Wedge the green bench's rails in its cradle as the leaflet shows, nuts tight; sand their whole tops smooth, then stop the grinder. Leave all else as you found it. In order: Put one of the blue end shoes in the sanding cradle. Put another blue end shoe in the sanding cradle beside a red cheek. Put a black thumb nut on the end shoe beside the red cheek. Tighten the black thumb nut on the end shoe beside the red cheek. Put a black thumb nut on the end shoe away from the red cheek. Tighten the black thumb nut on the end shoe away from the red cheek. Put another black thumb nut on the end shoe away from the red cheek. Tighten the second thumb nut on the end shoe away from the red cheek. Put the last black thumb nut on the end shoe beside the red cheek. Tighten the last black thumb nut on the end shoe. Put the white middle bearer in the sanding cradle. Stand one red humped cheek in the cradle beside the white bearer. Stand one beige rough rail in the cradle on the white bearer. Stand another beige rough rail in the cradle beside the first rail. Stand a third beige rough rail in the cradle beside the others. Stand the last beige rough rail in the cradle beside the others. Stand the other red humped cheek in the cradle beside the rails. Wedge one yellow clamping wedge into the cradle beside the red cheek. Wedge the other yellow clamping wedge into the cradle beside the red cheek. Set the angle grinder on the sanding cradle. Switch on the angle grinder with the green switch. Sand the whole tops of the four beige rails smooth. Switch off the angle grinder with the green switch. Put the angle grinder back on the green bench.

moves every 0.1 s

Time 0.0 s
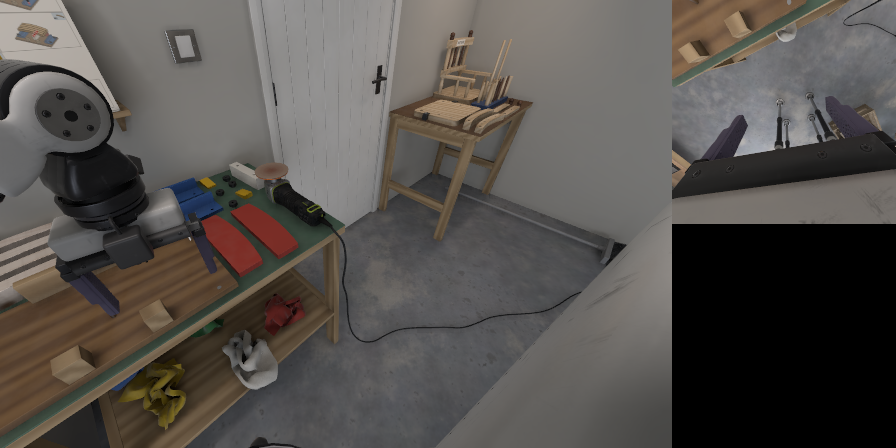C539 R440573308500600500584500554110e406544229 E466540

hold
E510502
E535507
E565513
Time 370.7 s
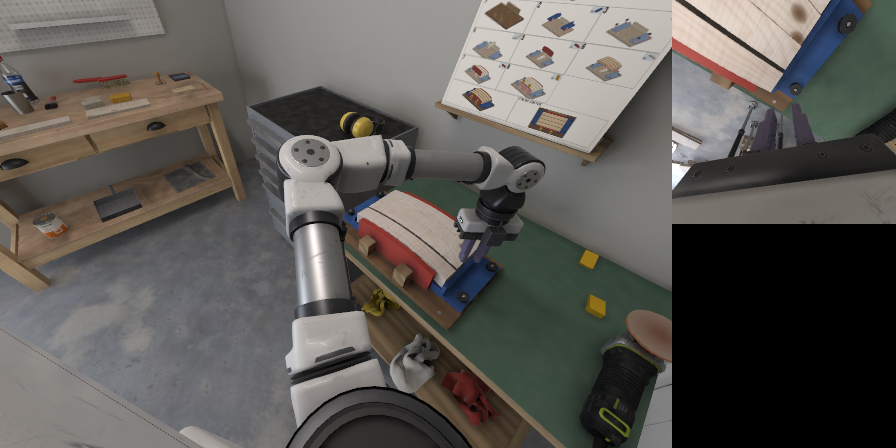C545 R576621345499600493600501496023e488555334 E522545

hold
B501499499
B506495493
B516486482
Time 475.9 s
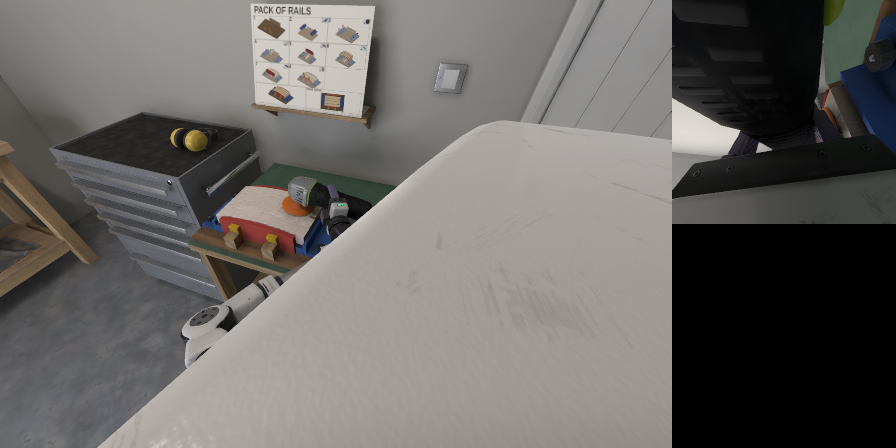C542 R493625429479493597485599504061e440621309 E448542

R489494504498499497500
R489495504498500497500
R489496503498499496500
R488496503
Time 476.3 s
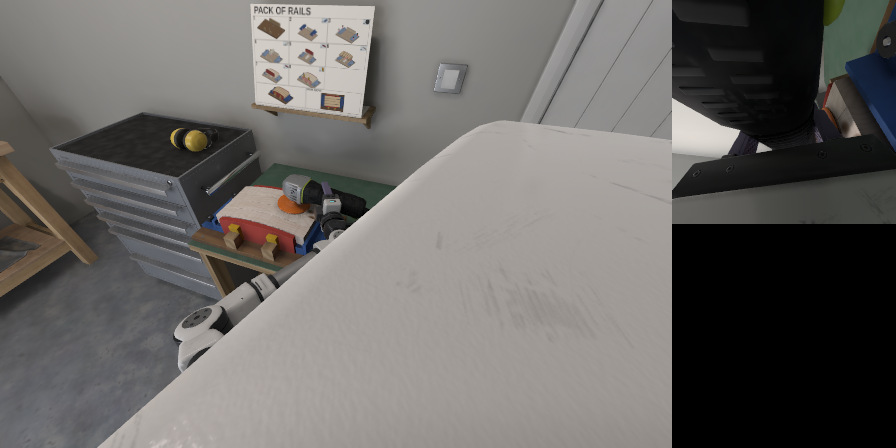C542 R488624431479495598488599502061e438620308 E448542

R489496503498499497500
R489496504498499497500
R489496504498499497500
R489496503498499497500
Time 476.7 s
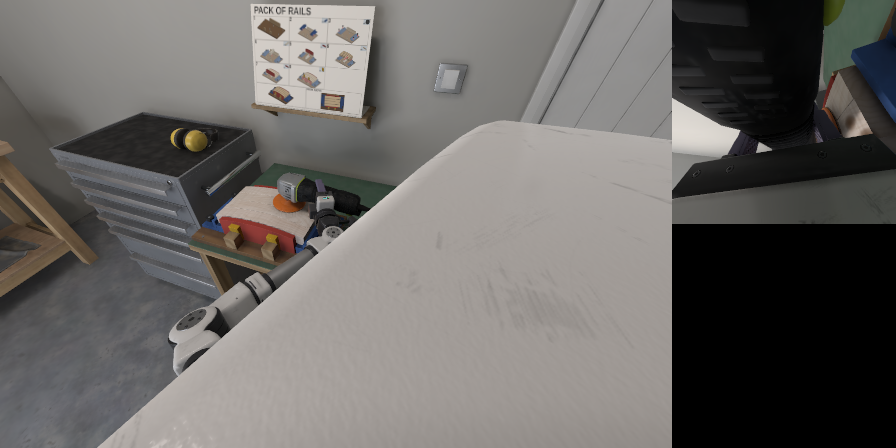C542 R484623432479496598491600502061e436619307 E448542

R489496503498499497500
R489496503498499497500
R489496504498499497500e494493499
R489496503497499497500
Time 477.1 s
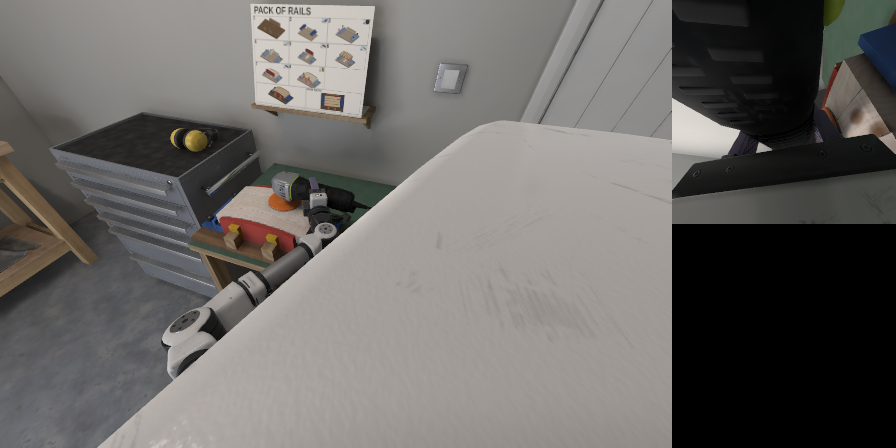C542 R479622434479498598494600501061e434618306 E448542

R489496503
R490496503498499497500
R489495504498499496500
R490496503498500496500
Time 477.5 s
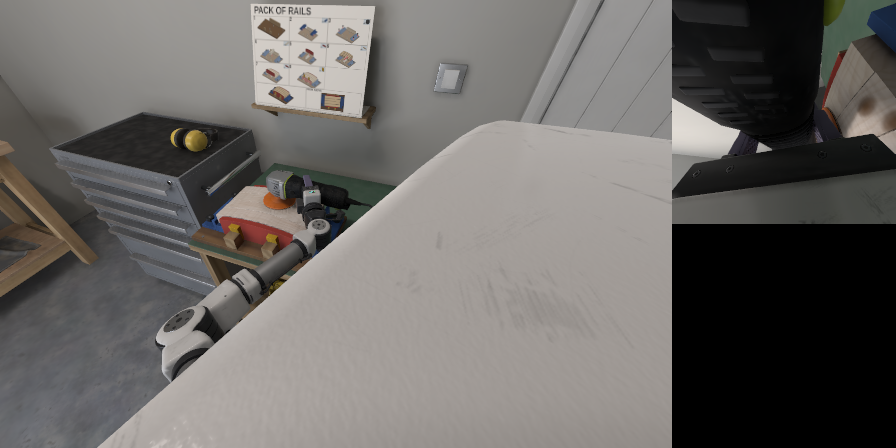C542 R475621436478499598495600500061e433617306 E448542

R490496503498500496500
R490497503
R490497504498500496500
R489497504498500496500
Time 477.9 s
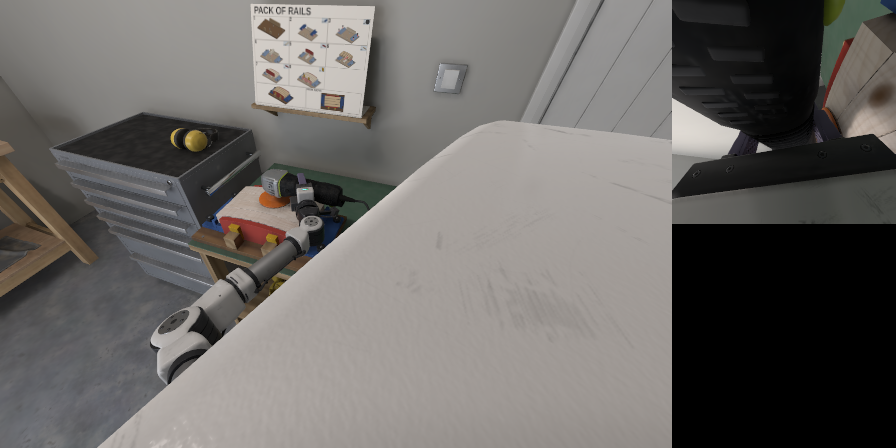C542 R470620438479500598498600499061e431616305 E448542

R488497503497499496500
R489497503e495493499
R489497503497499496500e495493499
R489497503e496494500
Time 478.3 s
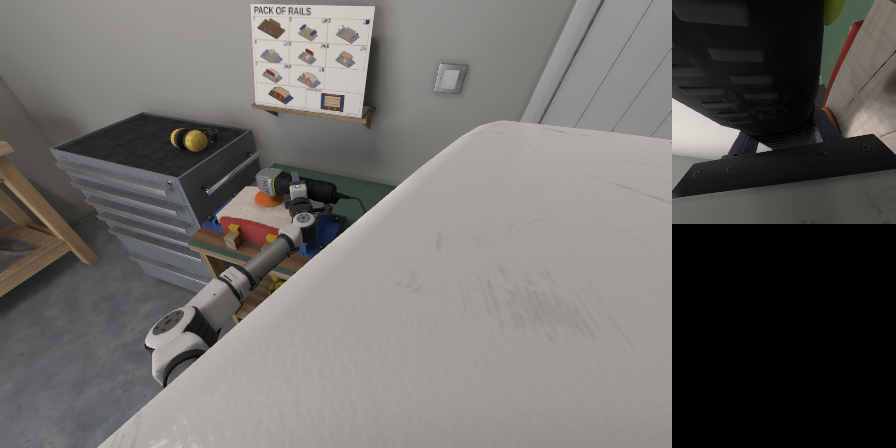C542 R465620439479502598501600498061e430615304 E448542

R489497504497499497500e496494499
R490498504497500497500e496494499
R490498503498500496500e496494500
R489498502498499496500e496494500
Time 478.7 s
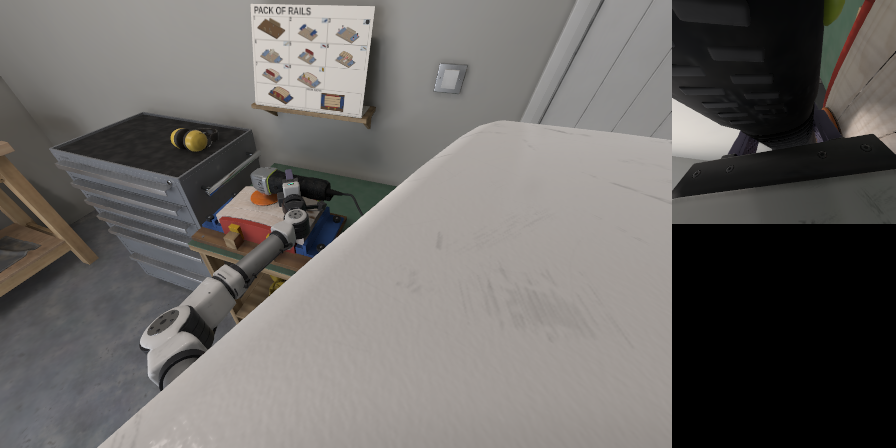C542 R460619441479503598504600498061e429614304 E448542

R489498503e497494500
R489498503497499497500e497494500
R489497503497499497500e497494500
R489497503497499496500e497494500
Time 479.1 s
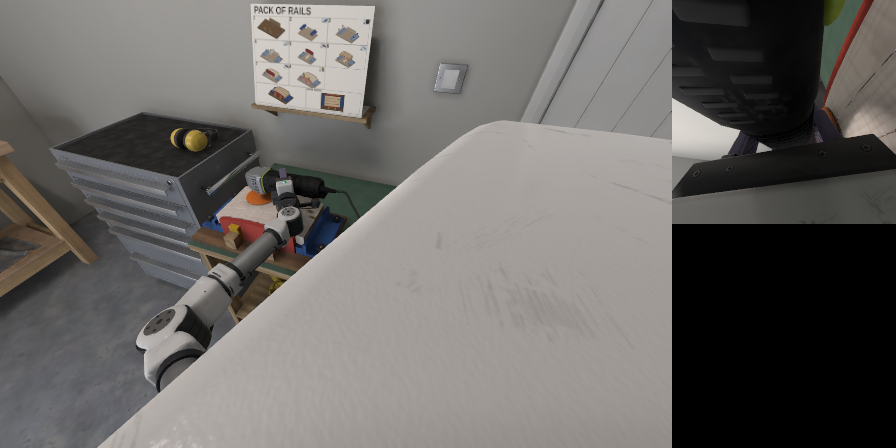C542 R455619443479505598505600497061e428613304 E448542

R490497503e496493500
R490497503498500496500e496493500
R490498503498500496500e497493500
R491498503497500495500e497493500
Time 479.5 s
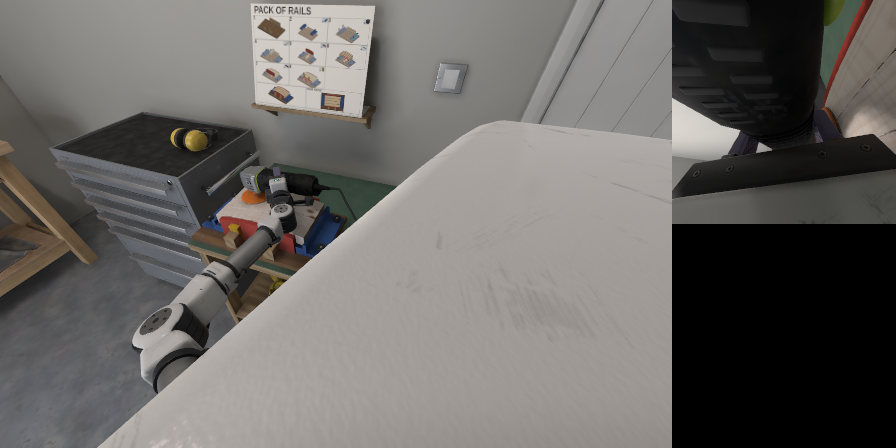C542 R450619445479506598508600496061e427612304 E448542

R490498503e497493501
R490499504497500496500e497493500
R489499504497500496500e498493502
R490499503497500495500e497492501
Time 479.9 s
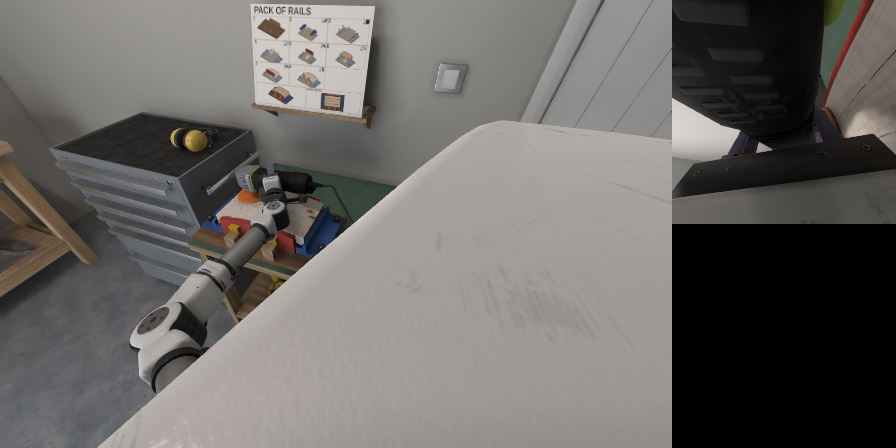C542 R445619447479507598510599495061e427611304 E448542

R490499502e497492501
R490499503497499496500e498491503
R490499504497499496500e498491502
R490499503497500496500e497491502
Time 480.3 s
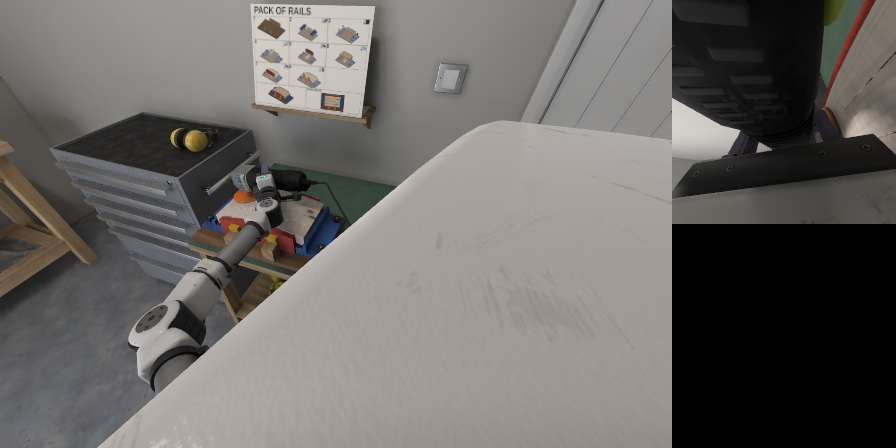C542 R441619448479508597513599495061e427609304 E448542

R490499503497500496500e497491501
R489500503496499496500e498490502
R490500503e498490502
R490500502497500497500e497490502
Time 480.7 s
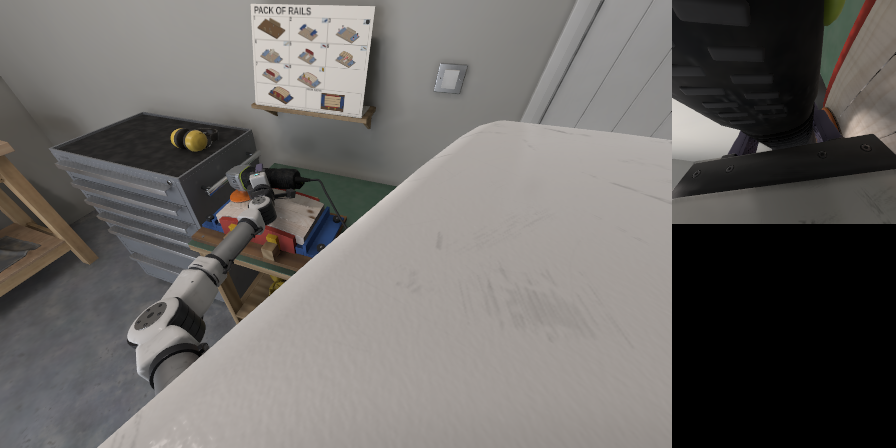C542 R436619450479510597516598493061e427608305 E448542

R491499502497500496500e497490502
R490499503e498489501
R492499503497500496500e499490503
R492499503497501495500e498490502
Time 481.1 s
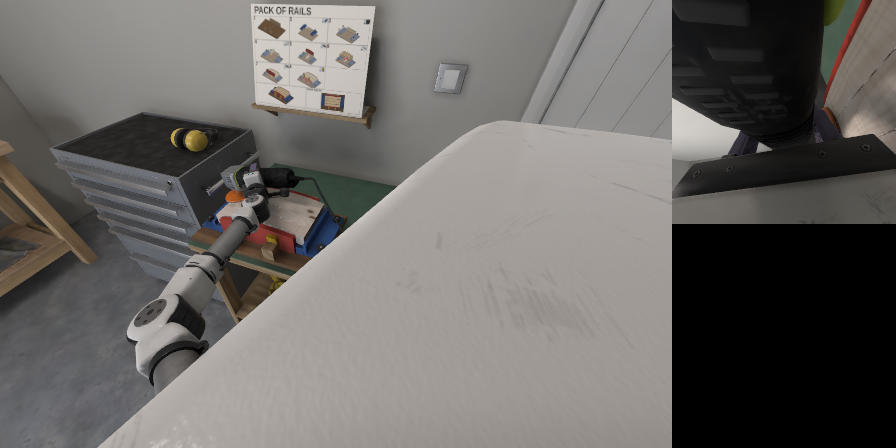C542 R431620452479511597517598492061e427607306 E448542

R491499503e498489503
R492499504497501495500e499489503
R494499503497500495500e499489503
R496499502497500495500e498488502
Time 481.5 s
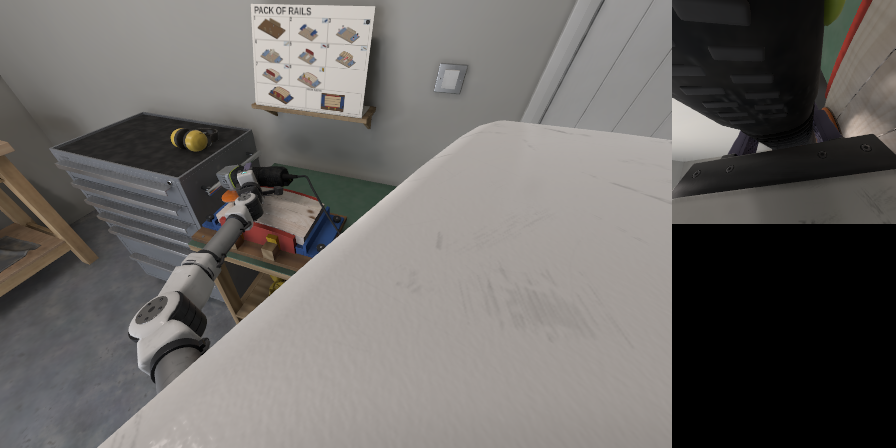C542 R426620454479513597520598492061e427606307 E448542

R498499501e498489503
R499499501e498490502
Re498491502
hold
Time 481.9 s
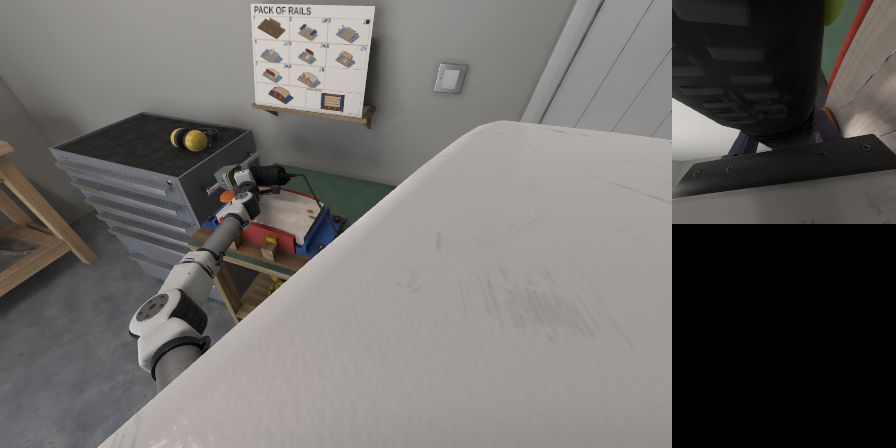C542 R424620454480513597521597491061e428605307 E448542

hold
R503499499
hold
hold
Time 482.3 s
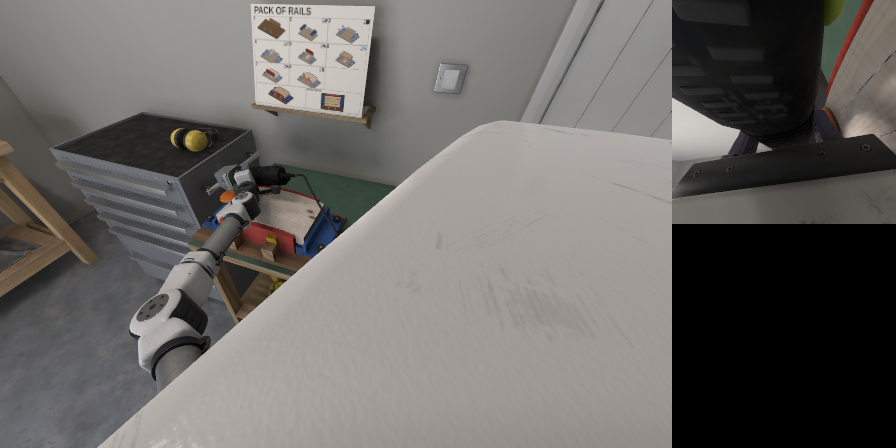C542 R424620454480513597521597491061e428605307 E448542

hold
hold
hold
hold
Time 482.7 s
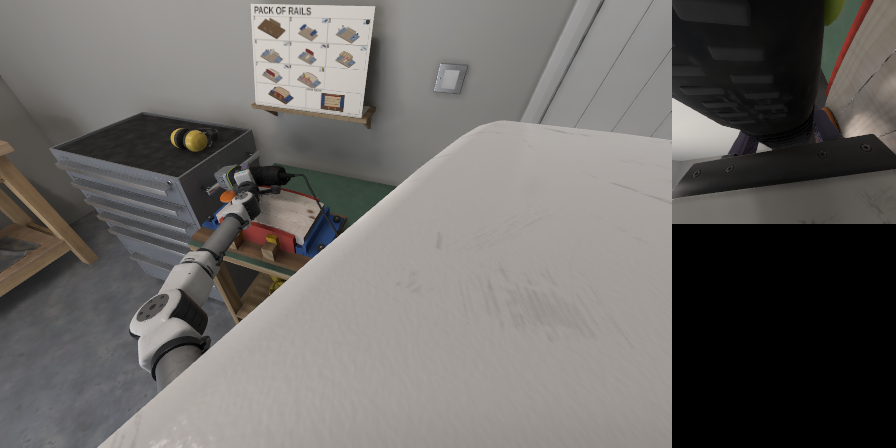C542 R424620454480513597521597491061e428605307 E448542

hold
hold
R505498497497501497500
R506498495497502497500
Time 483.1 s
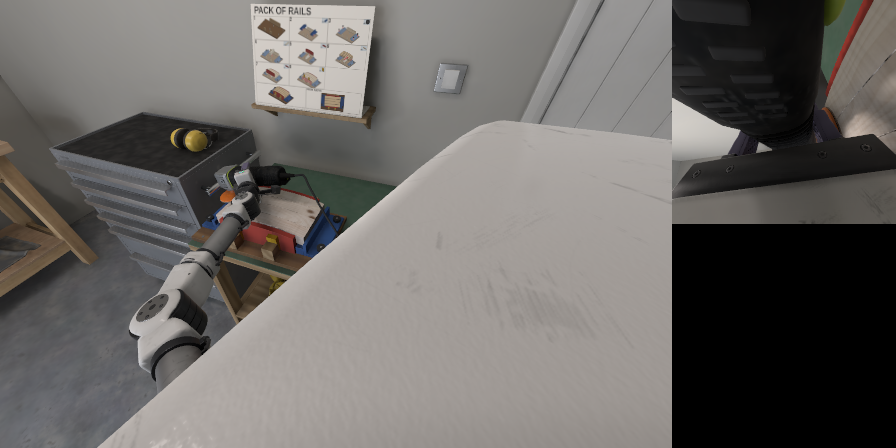C542 R424620454480513597521597491061e427605307 E448542

R508498493498502498500e491492495
R509498493e492494495
R511497493498501499500e493495495
R513497493498501499500e494496495
